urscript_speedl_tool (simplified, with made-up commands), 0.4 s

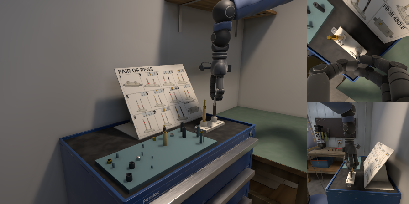R 279 196 840, 0 100 0, 17 0 99, 0, tips 0 -11 158, 15 13 160, -15 1 156. Base. Camera 312, -1 23 97, 100 2 0

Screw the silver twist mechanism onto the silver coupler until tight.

speedl(in_tool([0.005, -0.011, 0.000, 0.00, 0.00, 1.29]), a=5)
rq_move(255)
set_thumb([0.000, 0.000, 0.000])
set_index([0.000, 0.000, 0.000])
set_middle([0.000, 0.000, 0.000])
set_base([0.000, 0.000, 0.000])
